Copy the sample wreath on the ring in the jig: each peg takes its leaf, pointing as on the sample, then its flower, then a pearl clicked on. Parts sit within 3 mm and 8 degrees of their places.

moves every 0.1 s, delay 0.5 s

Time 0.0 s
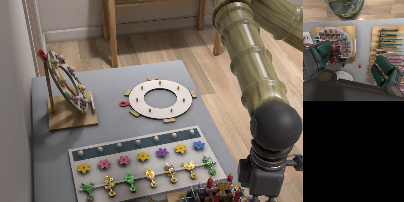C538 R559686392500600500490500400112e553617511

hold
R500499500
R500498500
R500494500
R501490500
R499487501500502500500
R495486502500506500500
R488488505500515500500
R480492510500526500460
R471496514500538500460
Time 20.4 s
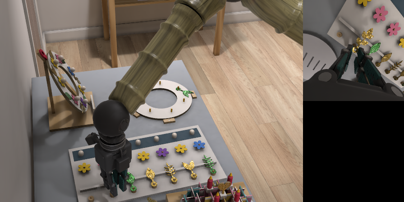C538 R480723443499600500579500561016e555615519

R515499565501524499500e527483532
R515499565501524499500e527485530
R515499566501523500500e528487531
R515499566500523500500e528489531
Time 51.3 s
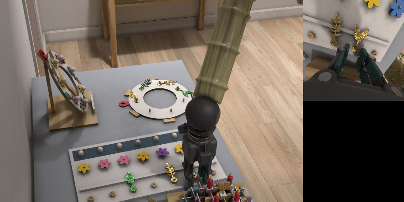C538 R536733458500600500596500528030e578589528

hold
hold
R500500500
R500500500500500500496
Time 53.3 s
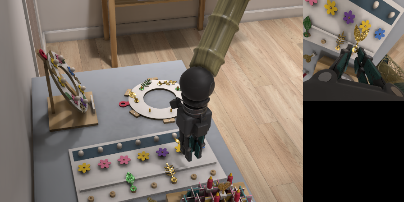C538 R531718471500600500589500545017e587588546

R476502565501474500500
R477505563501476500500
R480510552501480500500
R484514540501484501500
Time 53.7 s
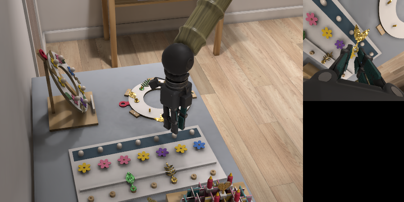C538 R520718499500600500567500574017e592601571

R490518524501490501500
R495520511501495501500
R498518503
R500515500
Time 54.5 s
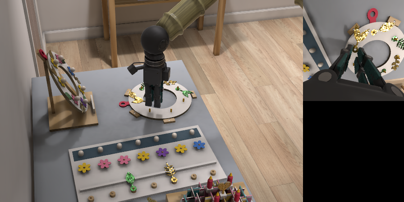C538 R505727535500600500523500597017e598621594

hold
hold
R500501499
R501503499
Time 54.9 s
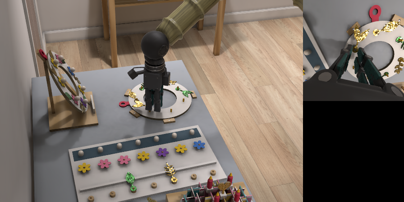C538 R505731535500600500523500597017e597622594

R501504499
R500504499
R500504499
R500504500
R500503500
R500503499
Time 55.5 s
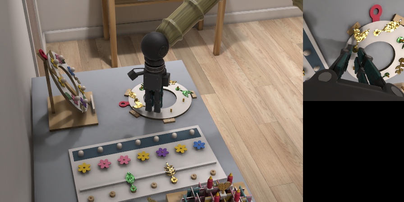C538 R505732535500600500523500597017e596623593

R500504499
R500503499
R500501500
R500500500
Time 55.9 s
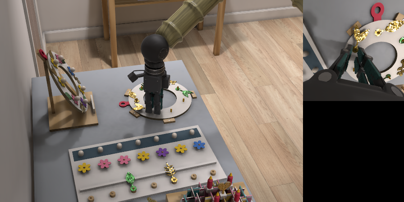C538 R505733535500600500523500597017e595623593

hold
hold
R500500499500500500510
R500500499500500500509
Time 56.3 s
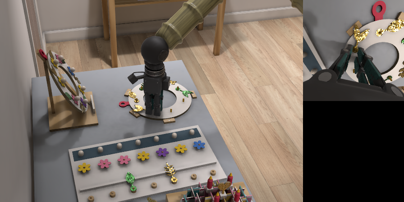C538 R505735535500600500523500597017e595624593

hold
hold
hold
hold
R500497500
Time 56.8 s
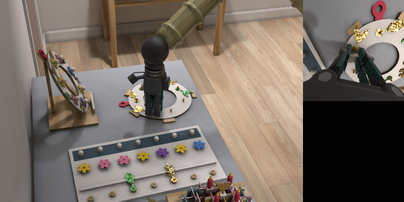C538 R505735535500600500523500597027e595624593

R500493500500500500504
R500484499
R500476498
R500470496
R499469490500502500500
R497476477500505500500
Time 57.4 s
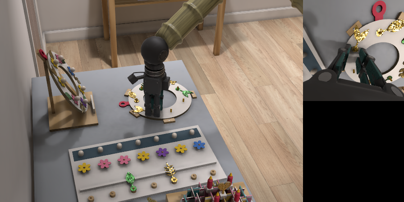C538 R505735535500600500523500597027e595624593

R494485463501508500500
R492492448501511500500
R491497439500513500500
R491500434499514500500
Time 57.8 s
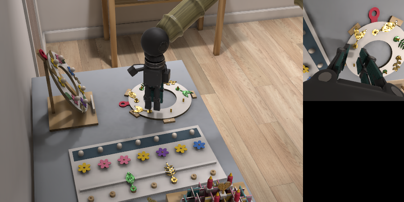C538 R505726534500600500523500597030e598620593

R490501433499514500500
R491500433500514500500
R490499433500514501500
R491500434499514501500
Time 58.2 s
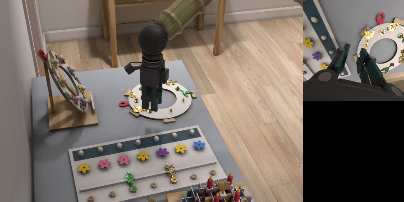C538 R503718519500600501534499594030e592613584

R491501434499514500500
R491503436499514500500
R491505439499513501500
R493509451499510501500
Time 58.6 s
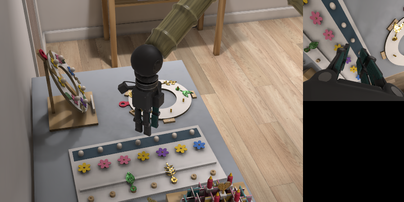C538 R500718491500600501553499585030e579607563

R495514466500507500500
R497517482500504500500
R499517492499502501500
R500514498
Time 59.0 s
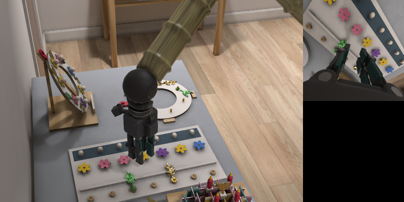C538 R496719463500600501570499572030e568605539

R500511500
R500507500500500500500
R500503500
hold
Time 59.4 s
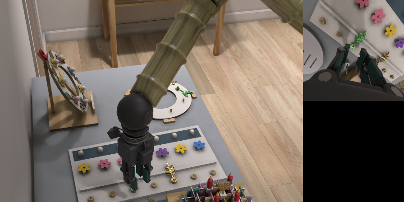C538 R494724447500600501578499563030e561607524

hold
hold
R500504499
R500508499
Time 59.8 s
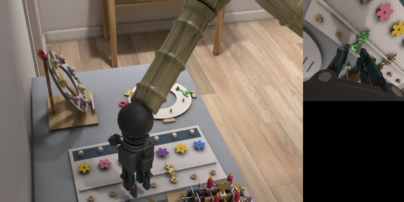C538 R494730446500600501578500562030e560609523

R500509499
R500508499
R501506499
R501504499
R500502500
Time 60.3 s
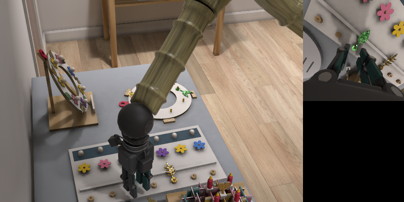C538 R494730446500600501578500562030e559609523

R500501500
R500500500500500500483
hold
hold
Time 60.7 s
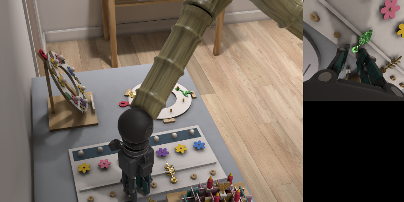C538 R494734446500600501578500562030e558611522

hold
hold
R500500500500500500496
hold
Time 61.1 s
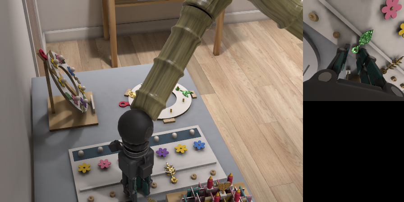C538 R494734446500600501578500562029e558611522

hold
R500497500
R500493500
R500484499
R501475500
R502470505500497500500
R504471512500493500500
R508479526500485500500
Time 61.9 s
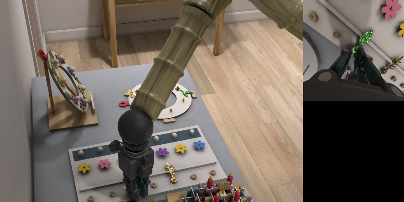C538 R494734446500600501578500562016e558611522

R512488541500476499500
R517495554500468499500
R519499563500463499500
R521499565500461499500
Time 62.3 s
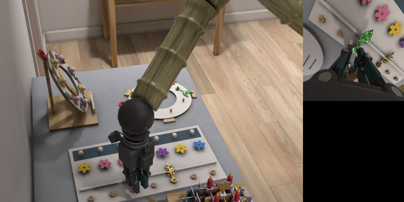C538 R494725446500600501577500564016e562607525

R521499566501460499500
R521500566501460500500
R521500567501460500500
R521500567501461499500
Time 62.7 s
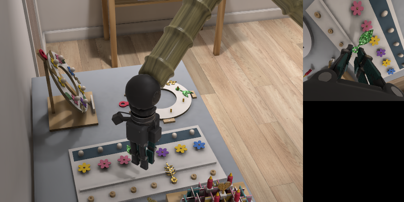C538 R499718463500600500551500586016e568607544

R521500567501460499500
R521502565501461499500
R520504562501463499500
R517509553501468499500
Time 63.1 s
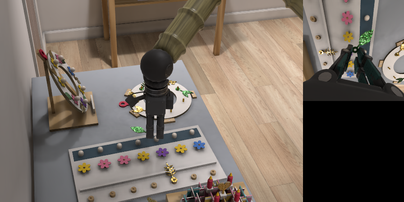C538 R508718491499600500495500600016e582614574

R513514542501475499500
R507518525501485500500
R503520511501493500500
R501519503
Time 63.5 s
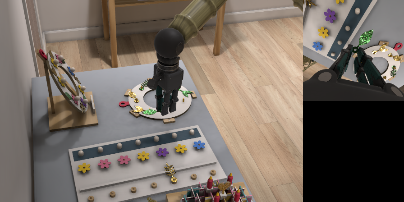C538 R516718520499600500440500580016e600625598

R500515500
R500509500500500500500
R501504499
hold
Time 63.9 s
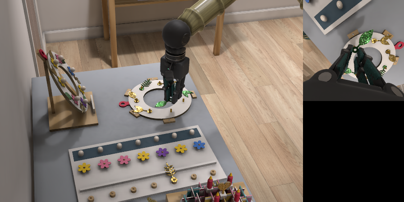C538 R522724538500600500415500552016e613635610

R500500499
hold
hold
hold
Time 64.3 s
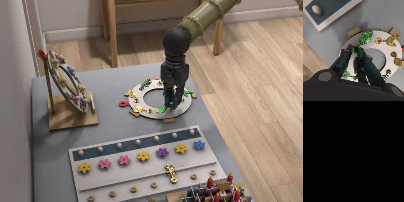C538 R522731540500600500414500550016e612637610

R500501499
R500503499500499500500
R500504499
R500505499500499500500
R500505499
R500505499
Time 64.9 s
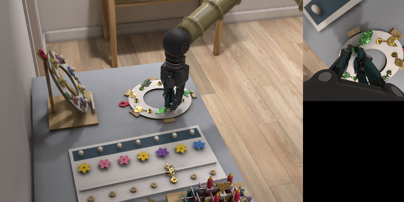C538 R522731539500600500414500551016e611637610

R500504500
R500499500
hold
R500498499
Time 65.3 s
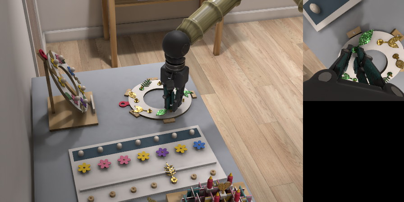C538 R522733539500600500413500549016e611638610

hold
hold
hold
R501500500
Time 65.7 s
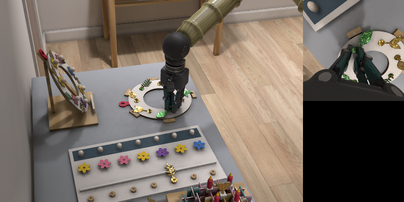C538 R522734539500600500413500549016e610638610

R500502500
R500504500
R500504499
hold
hold
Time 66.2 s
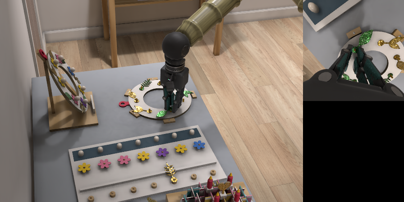C538 R522734539500600500413500549016e610638610

R500500500500500500510
R500500500500500500508
hold
hold
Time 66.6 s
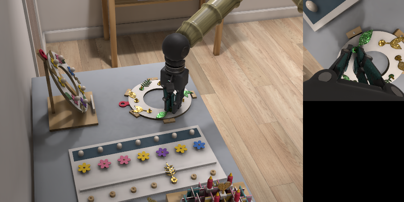C538 R522735539500600500413500549016e610639610

hold
hold
R500497499
R500492499500500500506
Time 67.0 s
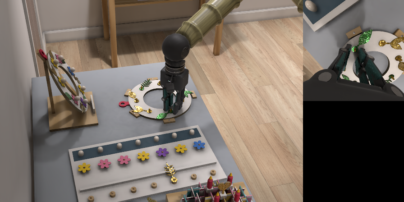C538 R522735539500600500413500549026e610639610

R500482499
R500473499
R500468493500505500500
R500469485501511500500
R499477469501523500500
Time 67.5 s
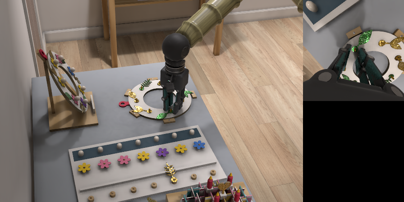C538 R522734539500600500413500549024e610639610

R499487455500534500500
R498495447500540500500
R498499446500542500500
R499500445499543501500
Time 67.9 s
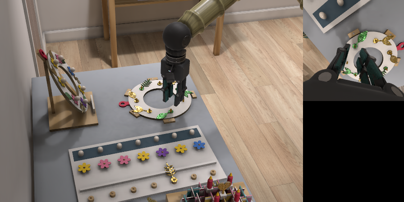C538 R522723537500600500416500554030e612635610

R499500444499544501500
R499500443499545501500
R499500442499545500500
R499500441499545500500
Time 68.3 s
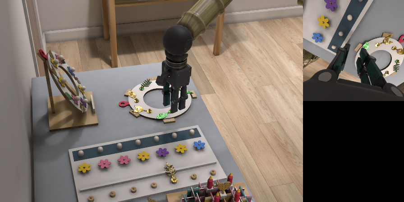C538 R522718518500600501452499588030e604624600

R499500440500546501500
R499501439500547501500
R499503440499546501500
R498508447499541501500
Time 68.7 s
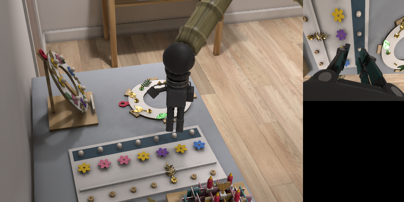C538 R522718494500600501516499599030e591611581

R499513458499533500500
R499516474499521500500
R500518488499510500500
R500516497499504501500
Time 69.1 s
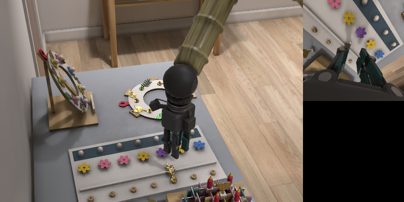C538 R522719469500600501575499566030e581598554

R500512500
R500507500
R500504500
hold
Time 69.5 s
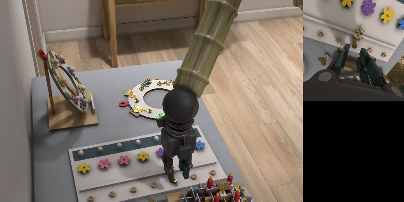C538 R521725454500600501596499530030e575593531

hold
hold
R501504500
R500508501
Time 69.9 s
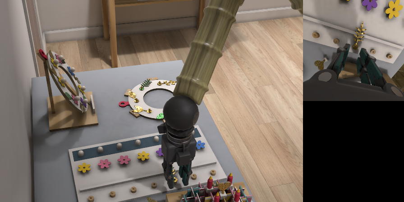C538 R521730453500600500596500528030e573594528

R500510501
R500509500
R500506500
R500503500
R500502500
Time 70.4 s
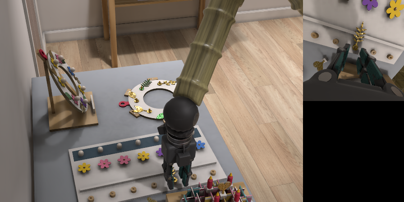C538 R522731453500600500596500528030e572595528

hold
hold
R500500500500500500484
hold
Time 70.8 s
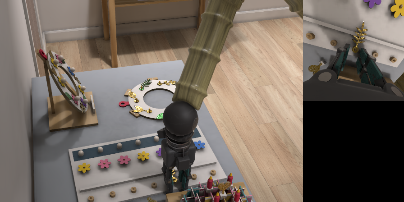C538 R521734454500600500596500528030e571596527

hold
hold
hold
R500499500500500500496
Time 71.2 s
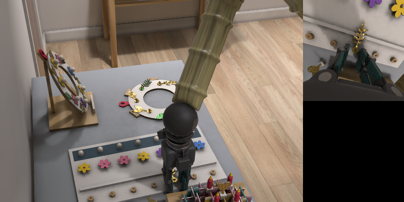C538 R521735454499600500596500528030e570597527

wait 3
R500498500
R500494500
R500485500
R500476500500499500500
R501471503500497500500
R501470509500492499500
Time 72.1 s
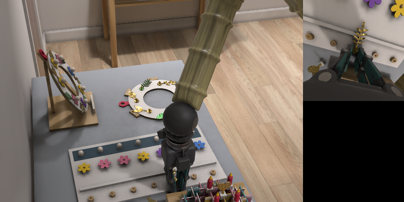C538 R521735454500600500596500528017e570597527

R503477522500482499500
R504486536500471500500
R505494549500461500500
R506498556501455499500
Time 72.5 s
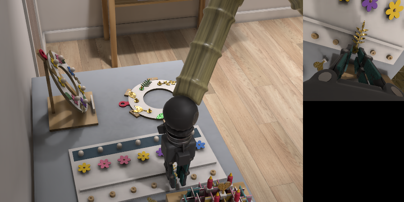C538 R521729454499600500596500528017e573594529

R507500558501454499500
R507500557501454500500
R507500555500454500500
R507500554501455499500
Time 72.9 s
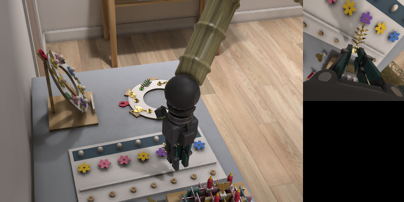C538 R522719463499600500585500552017e579594544

R506501554501456499500
R506500553501457500500
R506500553501457500500
R506499553501457500500
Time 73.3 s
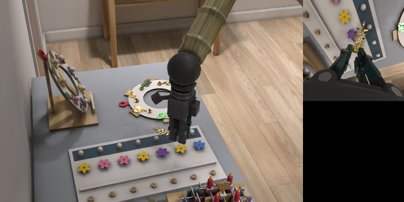C538 R525718487499600500534500594017e588606573

R506500552501457499500
R506501551501458499500e533531531
R506503551501458499500
R506505551501458500500
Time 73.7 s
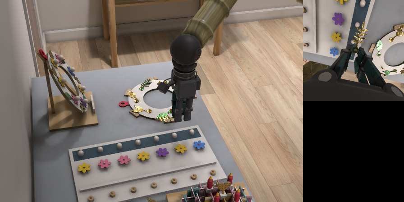C538 R527718510500600500468500595017e602619595

R505510543501464500500
R504515533501473500500
R501518519501483499500
R500519508501492500500
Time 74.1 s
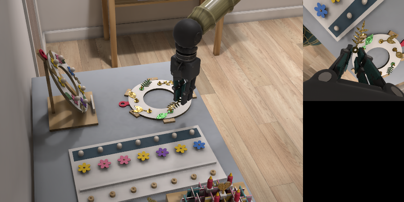C538 R530718533500600500418500557017e617632611

R500517502
R501513500
R501507499
R500503499
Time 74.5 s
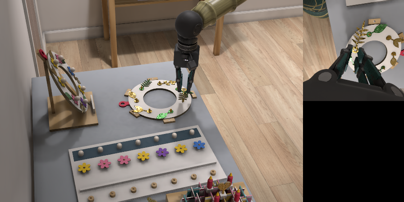C538 R532723552500600500400500508017e629644619

hold
hold
R500500499
hold
